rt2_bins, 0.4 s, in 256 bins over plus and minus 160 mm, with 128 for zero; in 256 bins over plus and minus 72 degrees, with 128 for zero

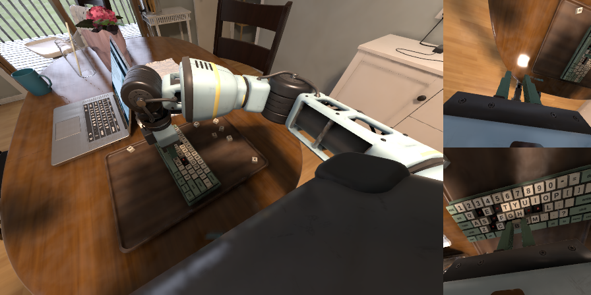R 522 -31 58, 0 0 -100, -99 -11 0, 17. L 406 263 259, -1 0 -100, 11 -99 0, 25. Base. Camera 212 -36 428, 53 -29 -79, -48 -88 0

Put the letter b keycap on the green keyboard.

0 128 128 124 128 128 129 182 128 128 128 128 128 128 196 128 128 128
